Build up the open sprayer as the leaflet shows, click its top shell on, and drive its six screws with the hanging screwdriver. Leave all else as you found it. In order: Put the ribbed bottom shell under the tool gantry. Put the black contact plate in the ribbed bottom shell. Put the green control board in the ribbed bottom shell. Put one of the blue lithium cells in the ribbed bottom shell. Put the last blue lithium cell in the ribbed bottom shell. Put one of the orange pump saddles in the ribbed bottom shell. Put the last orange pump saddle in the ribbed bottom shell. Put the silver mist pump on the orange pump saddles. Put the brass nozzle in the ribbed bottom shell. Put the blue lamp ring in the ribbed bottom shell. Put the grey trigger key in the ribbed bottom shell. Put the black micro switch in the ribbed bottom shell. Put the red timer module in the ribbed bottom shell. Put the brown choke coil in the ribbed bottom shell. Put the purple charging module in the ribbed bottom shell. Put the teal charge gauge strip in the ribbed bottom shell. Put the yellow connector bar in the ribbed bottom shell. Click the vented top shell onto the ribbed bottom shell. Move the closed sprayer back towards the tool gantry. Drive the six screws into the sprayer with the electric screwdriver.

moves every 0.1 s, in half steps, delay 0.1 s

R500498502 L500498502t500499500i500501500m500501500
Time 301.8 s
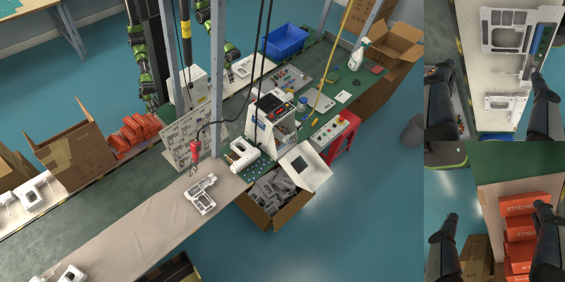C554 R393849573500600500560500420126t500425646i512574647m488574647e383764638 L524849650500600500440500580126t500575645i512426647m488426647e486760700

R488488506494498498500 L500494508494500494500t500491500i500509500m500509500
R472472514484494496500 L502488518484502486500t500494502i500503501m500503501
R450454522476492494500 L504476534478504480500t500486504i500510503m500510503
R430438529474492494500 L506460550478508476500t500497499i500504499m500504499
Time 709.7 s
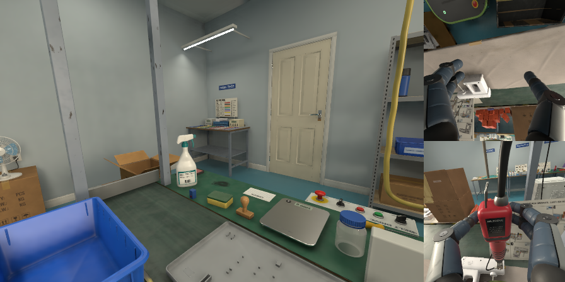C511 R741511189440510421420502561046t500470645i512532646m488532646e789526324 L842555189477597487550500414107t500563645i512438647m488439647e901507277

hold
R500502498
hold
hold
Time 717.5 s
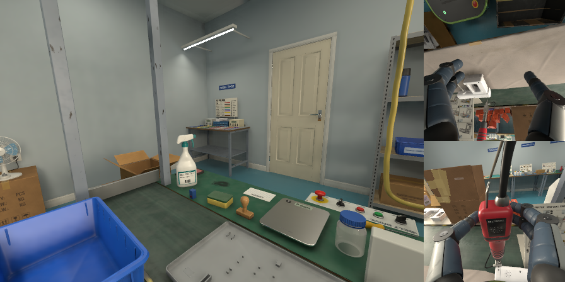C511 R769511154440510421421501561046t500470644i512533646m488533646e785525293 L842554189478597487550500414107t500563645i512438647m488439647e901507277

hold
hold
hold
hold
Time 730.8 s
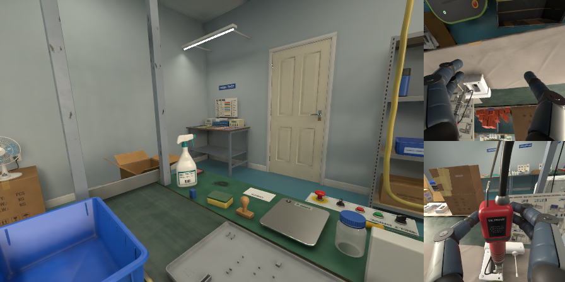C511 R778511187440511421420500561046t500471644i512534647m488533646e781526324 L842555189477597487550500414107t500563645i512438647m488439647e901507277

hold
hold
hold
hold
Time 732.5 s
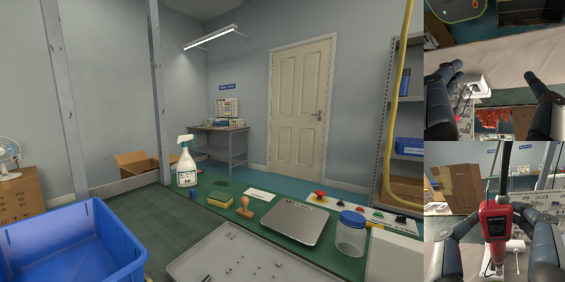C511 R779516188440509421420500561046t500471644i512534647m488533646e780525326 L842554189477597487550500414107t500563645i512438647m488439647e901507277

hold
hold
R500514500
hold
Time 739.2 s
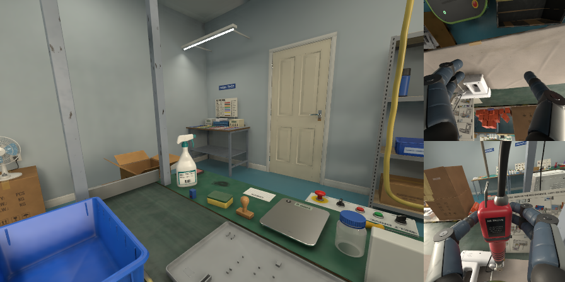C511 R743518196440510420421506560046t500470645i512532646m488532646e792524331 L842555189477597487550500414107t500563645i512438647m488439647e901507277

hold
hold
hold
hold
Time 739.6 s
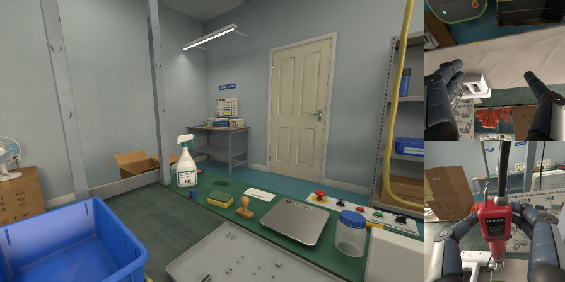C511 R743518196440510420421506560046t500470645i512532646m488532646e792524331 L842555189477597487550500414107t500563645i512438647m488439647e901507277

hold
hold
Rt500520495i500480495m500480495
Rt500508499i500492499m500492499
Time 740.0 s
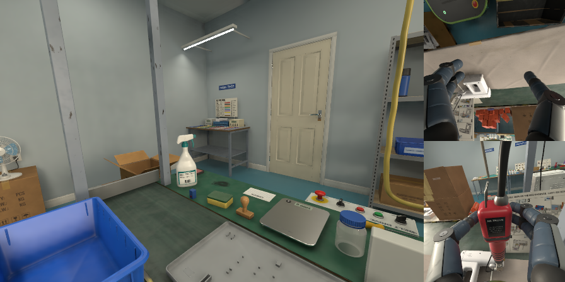C511 R743518196440510420421506560046t500469645i512532646m488532646e792524331 L842555189477597487550500414107t500563645i512438647m488439647e901507277

Rt500499500i500501500m500501500
Rt500499500i500502500m500502500
Rt500498500i500503500m500503500
Rt500497500i500504500m500504500
Rt500490500i500508500m500509500
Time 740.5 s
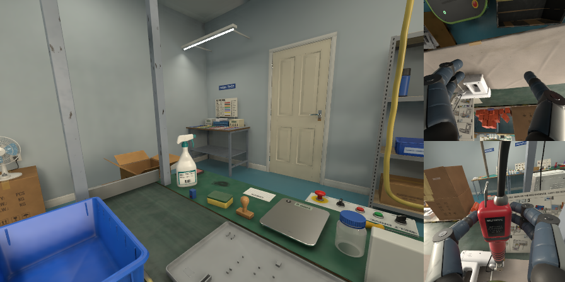C511 R743518196440510420421506560051t500467645i512535646m488534646e792524331 L842555189477597487550500414107t500563645i512438647m488439647e901507277

Ri500506500m500507500
Rt500494500m500504500
hold
R502500502
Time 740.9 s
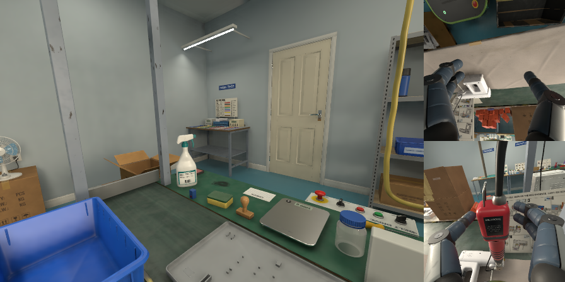C511 R743518196440510420421506560067t500458645i512541646m488542646e792524331 L842555189477597487550500414107t500563645i512438647m488439647e901507277

R511498513
R521496528
R537492550
R547488566
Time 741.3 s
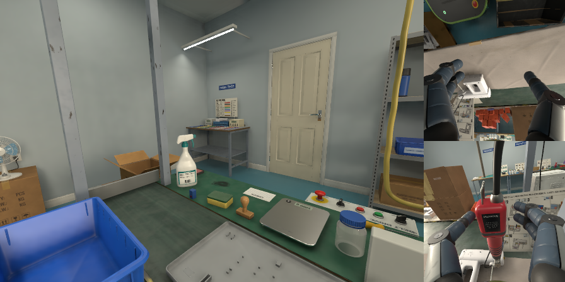C511 R744518197440510420420506560067t500457645i512541646m488542646e793523333 L842555189477597487550500414107t500563645i512438647m488439647e901507277

R556486577
R558482579
R556482577
R551482570
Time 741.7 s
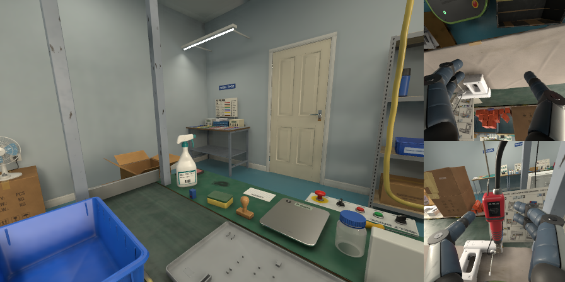C511 R754516210440510420421506560067t500457645i512541646m488542646e794518348 L842555189477597487550500414107t500563645i512438647m488439647e901507277

R544484559
R535486546
R523490529
hold
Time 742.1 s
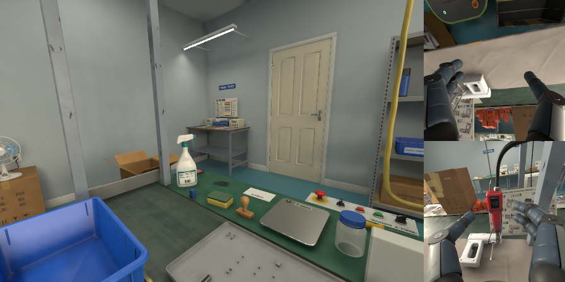C511 R762513221440510420421506560067t500457645i512541646m488542646e789511362 L842554189477597487550500414107t500563645i512438647m488439647e901507277

hold
hold
hold
hold
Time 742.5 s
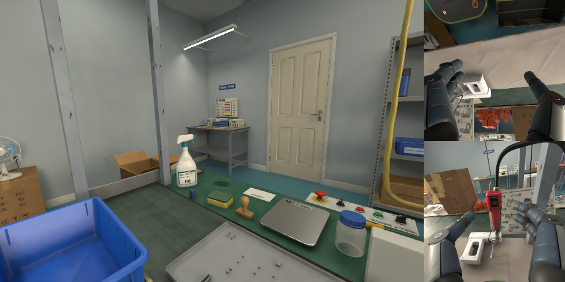C511 R763512222440510420420506560067t500457645i512541646m488542646e787510363 L842555189477597487550500414107t500563645i512438647m488439647e901507277

hold
hold
hold
hold
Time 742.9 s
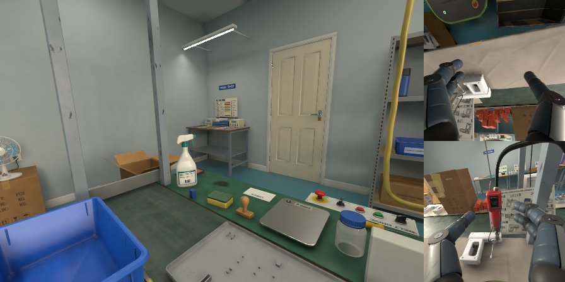C511 R763512223440510420420506560067t500457645i512541646m488542646e787510363 L842555189477597487550500414107t500563645i512438647m488439647e901507277

hold
hold
hold
hold
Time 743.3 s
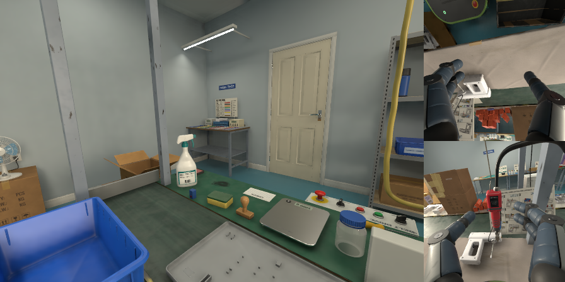C511 R763512222440510420420506560067t500457645i512541646m488542646e787510363 L842555189477597487550500414107t500563645i512438647m488439647e901507277

done
